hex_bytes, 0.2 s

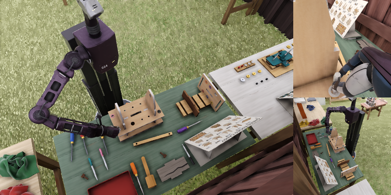R -171 1123 415, 18 86 48, 95 -2 -32, 2, tips 14 28 104, 14 48 106, 5 38 52, -9 36 47, -18 35 43. Base. Camera 1300, 1 87 50, 100 -1 0

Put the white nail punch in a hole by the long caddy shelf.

7E77FA829800800800FFF800800800800800800800800800800800800800800800800800800
